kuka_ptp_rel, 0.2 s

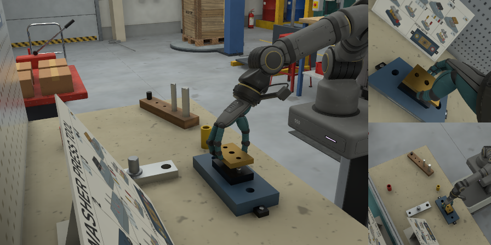R joints -64 49 -61 84 57 36 -6, 587 239 84, 0 17 -99, 100 0 0, 50, tips 12 8 105, 20 71 105, 5 71 105. Torso joints 534. Base. Camera 928 846 442, -33 -86 -38, -93 37 -3

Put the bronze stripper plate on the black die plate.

PTP_REL {A1 -0.09, A2 0.09, A3 0.11, A4 0.08, A5 0.01, A6 -0.19, A7 0.08}
GRIP(35.6)
